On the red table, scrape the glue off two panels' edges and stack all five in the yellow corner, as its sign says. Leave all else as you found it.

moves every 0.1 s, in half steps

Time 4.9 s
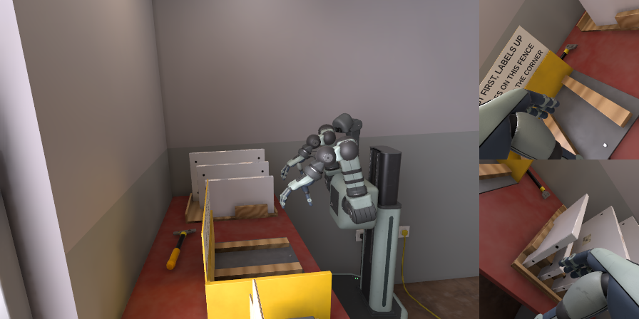C513 R562601578500600501400500506080t513490603i518589604m503590605r489590602e620553634 L548596485500600500600500495080t513510603i518411604m503411605r489410602e609555532

R502498501 L502498501
L502496501
R502492501e498494500 L502492501e498494500
R502486501e498486500 L503484503e498486500
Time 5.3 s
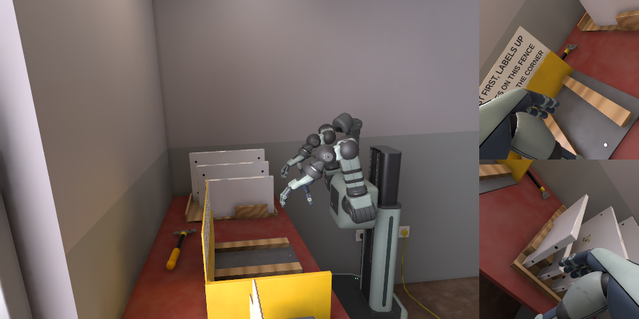C513 R562599578500600501400500506080t513490603i518589604m503590605r489590602e620553634 L548595484500600500600500495080t513510603i518411604m503411605r489410602e609554532

R501478504e498478500 L503478503e498478500
R501472504e498472500 L502472501e498472500
R502466501e500466500 L500466502e498466500
R502462501e500462500 L500460502e500462500
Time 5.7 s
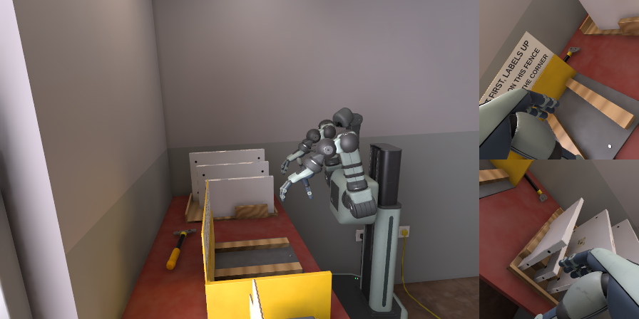C513 R562593579500600501400500506080t513490603i518589604m503590605r489590602e620547634 L548589485500600500600500495080t513510603i518411604m503411605r489410602e609548532

R502454501e501460498 L502452501e501458498
R502498501e496496501 L502498501e496496501
Re498518500 Le498518500
hold
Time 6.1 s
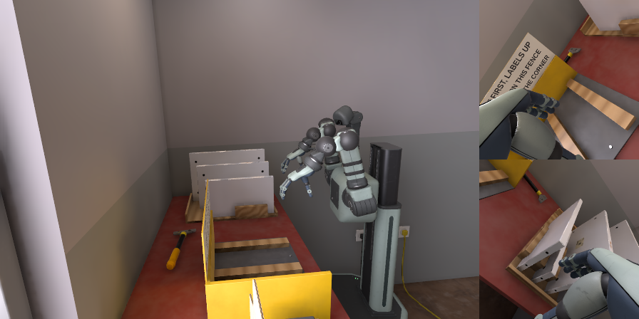C513 R562592579500600501400500506080t513490603i518589604m503590605r489590602e619545634 L548588485500600500600500495080t513510603i518411604m503410605r489410602e608546532

hold
R505498503
hold
R492494508
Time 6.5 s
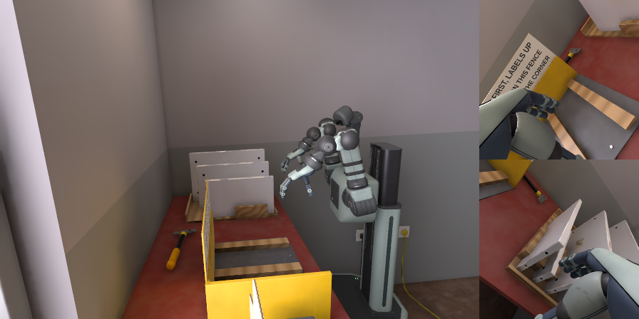C513 R562592579500600501400500506080t513490603i518589604m503590605r489590602e620545634 L548587485500600500600500495080t513510603i518411604m503410605r489410602e609546532

R477486516
R469480522
R467478525
R469480522
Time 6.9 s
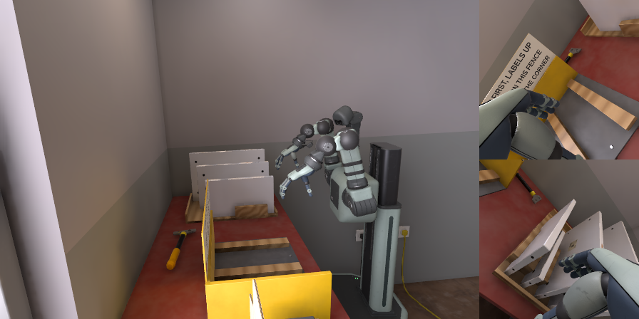C513 R555588583500600501400500506080t513490603i518589604m503590605r489590602e619545635 L548587485500600500600500495080t513510603i518411604m503410605r489410602e609546532

R472482520
R481486515
hold
R501498504
R502498501
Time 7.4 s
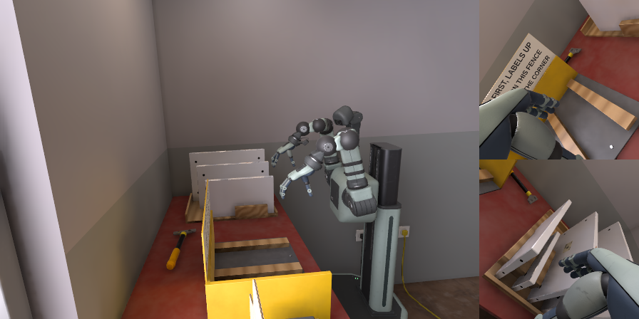C513 R551585586500600501400500506080t513490603i518589604m503590605r489590602e618545635 L548587485500600500600500495080t513510603i518411604m503410605r489410602e609546532

hold
R502496501 L503496503
R502492501e496494501 L503490503e498494500
R502484501e496486501 L502482501e498486500
R502478501e499476502 L500476502e498478500
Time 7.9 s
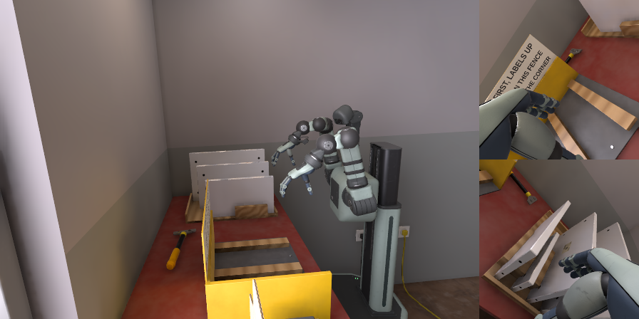C513 R551584585500600501400500506080t513490603i518589604m503590605r489590602e617544635 L548585485500600500600500495080t513510603i518411604m503410605r489410602e609544532

R503470503e498470500 L500470502e498470500
R503462503e498464500 L502464501e498464500
R502456501e500460500 L502456501e500460498
R502452501e501458496 L503450503e501458498
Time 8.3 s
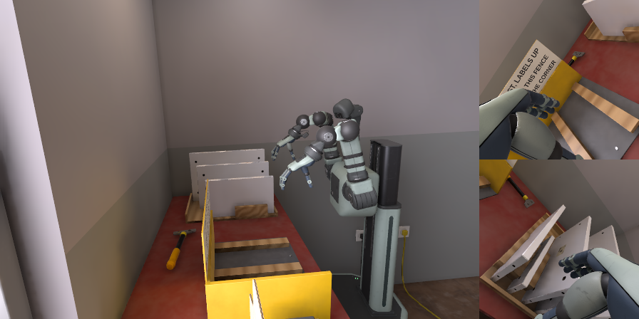C513 R551576586500600501400500506080t513490603i518589604m503590605r489590602e618536635 L548578485500600500600500495080t513510603i518411604m503411605r489410602e609537531

R502448501e503458495 L503448503e503458495
R502452501e501458496 L502450501e501458496
R502454501e500458498 L502452501e501458498
R501458504e500458500 L502456501e500458500
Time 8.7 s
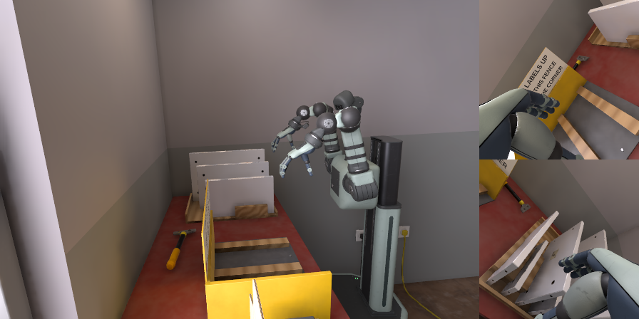C513 R551565585500600501400500506080t513490603i518589604m503590605r489590602e618527634 L548567485500600500600500495080t513510603i518411604m503410605r489410602e610527531

R501458504e498458500 L502458501e498460500
R502458501e498458500 L502458501e498458500
R502456501e498458500 L503456503e500458500
R502460501e498460500 L503458503e498460500
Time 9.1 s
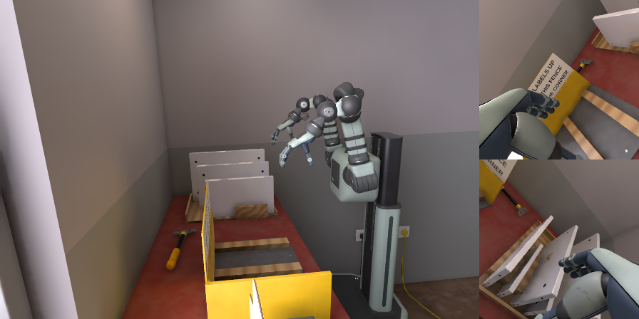C513 R551556585500600501400500506080t513490603i518589604m503590605r489590602e618517634 L548558485500600500600500495080t513510603i518411604m503410605r489410602e610518531

R502458501e500460500 L502456501e498460499
R503458503e498458500 L502458501e498460500
R503456503e500458500 L502456501e500458500
R503458503e498458500 L503456503e500458500
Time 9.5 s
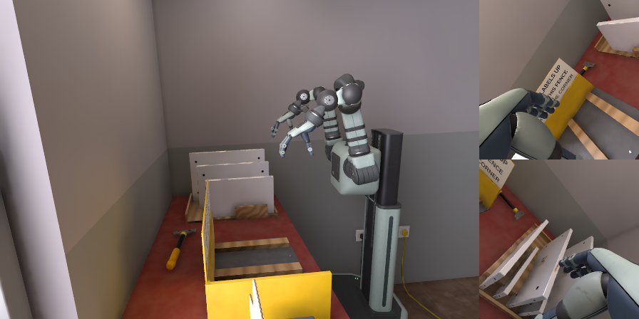C513 R551547585500600501400500506080t513490603i518589604m503590605r489590602e618508634 L548549485500600500600500495080t513510603i518411604m503410605r489410602e610509531

R502460501e498460500 L503460503e498460500
R502458501e500460498 L503456503e498460499
R502456501e500460498 L502456501e500460498
R502458501e498460500 L502458501e500460498
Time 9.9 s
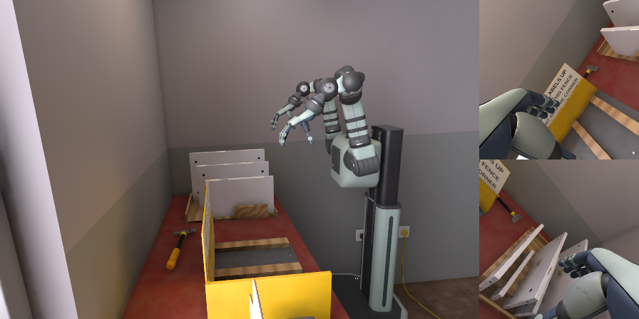C513 R551538585500600501400500506080t513490603i518589604m503590605r489590602e618499634 L548539485500600500600500495080t513510603i518411604m503410605r489410602e610500531

R503462503e497460503 L502462501e498460500
R503460503e499460502 L503458503e498460500
R503458503e498460500 L503458503e498460500
R502458501e500460498 L502458501e498460499
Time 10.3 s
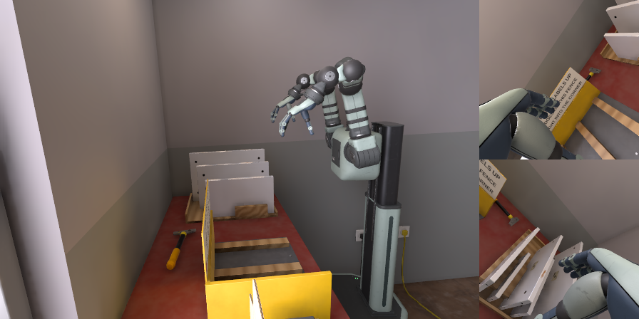C513 R551529586500600501400500506080t513490603i518589604m503590605r489590602e618490634 L548531485500600500600500495080t513510603i518411604m503410605r489410602e610491531

R502456501e500460498 L502456501e500460498
R502460501e498460500 L502458501e498460500
R503458503e500460500 L503458503e498460500
R503458503e500460500 L503458503e500460500
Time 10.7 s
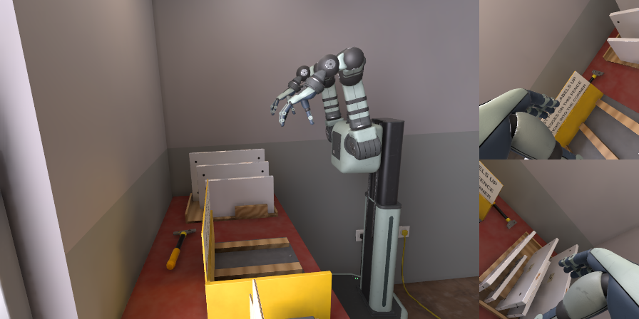C513 R551520585500600501400500506080t513490603i518589604m503590605r489590602e618481634 L548522484500600500600500495080t513510603i518411604m503410605r489410602e609482531

R503460503e498460500 L503458503e498460500
R502462501e498460500 L503460503e498460500
R502458501e498460500 L502458501e500460498
R502458501e498460500 L502456501e500460498
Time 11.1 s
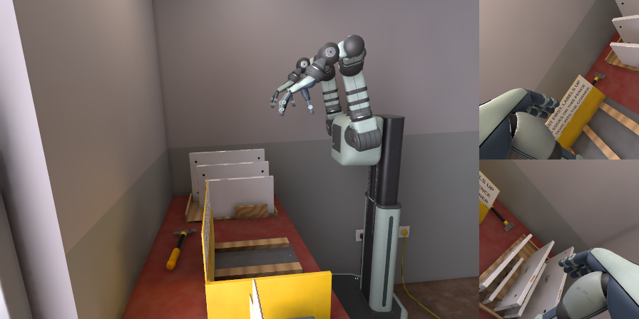C513 R551511585500600501400500506080t513490603i518589604m503590605r489590602e618472634 L548513485500600500600500495080t513510603i518411604m503410605r489410602e610473531

R503458503e498460500 L502458501e498460500
R503460503e498460500 L503460503e498460500
R503462503e497460503 L503462503e497460503
R503470503e495460505 L503468503e493462504
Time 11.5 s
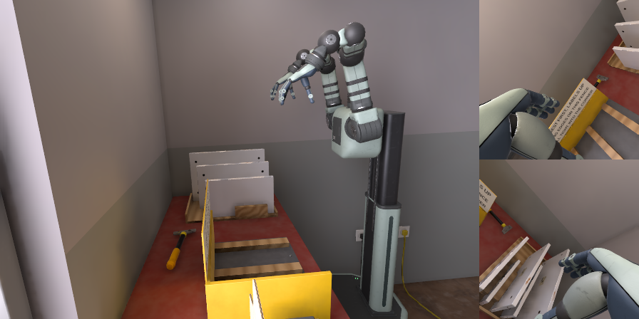C513 R551502585500600501400500506080t513490603i518589604m503590605r489590602e618463634 L548504485500600500600500495080t513510603i518411604m503410605r489410602e609464531

R503478503e495470505 L503476503e495470503
R502484501e498482500 L503484503e498482500
hold
hold
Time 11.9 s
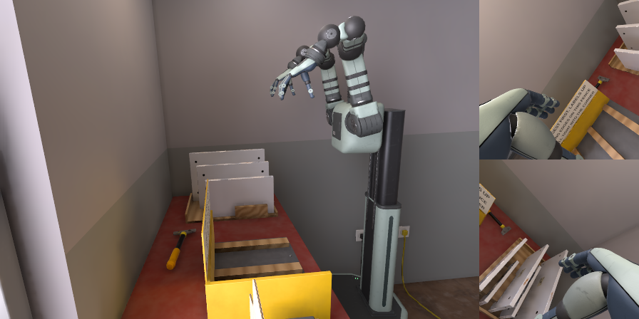C513 R551499585500600501400500506080t513490603i518589604m503590605r489590602e617459635 L548501485500600500600500495080t513510603i518411604m503410605r489410602e609459532

L502496501
hold
hold
hold
L503498503
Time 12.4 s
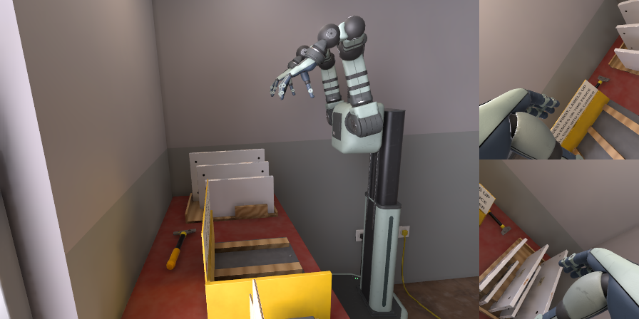C513 R551499585500600501400500506080t513490603i518589604m503590605r489590602e618459635 L548501485500600500600500495080t513510603i518411604m503410605r489410602e609459532

L497504505500502500500
L488512509502506500500
L479522514504508499500
L471530518505512497500e486504485
